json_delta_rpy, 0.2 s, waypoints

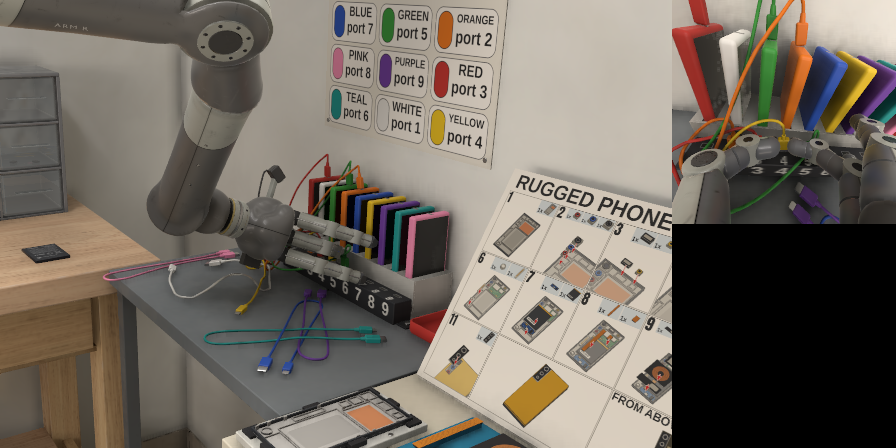R 750 -129 62, 82 -42 -39, -40 -90 14, 8, tips 0 -17 158, 30 95 176, 0 14 161, -30 95 175. Base. Camera -263 -810 473, 80 53 -29, 56 -83 4

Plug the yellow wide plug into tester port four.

{"arm": {"position": {"x": 0.0, "y": 0.0, "z": 4.0}, "rotation": {"roll": 0.5, "pitch": 0.0, "yaw": -0.3}, "grip": 0.10, "thumb": {"thumb_x": 0.0, "thumb_y": -4.5, "thumb_z": 0.4}, "index": {"index_x": 0.0, "index_y": 2.0, "index_z": -1.0}, "middle": {"middle_x": 0.0, "middle_y": 3.1, "middle_z": 0.0}, "ring": {"ring_x": 0.0, "ring_y": 1.1, "ring_z": -0.1}}}
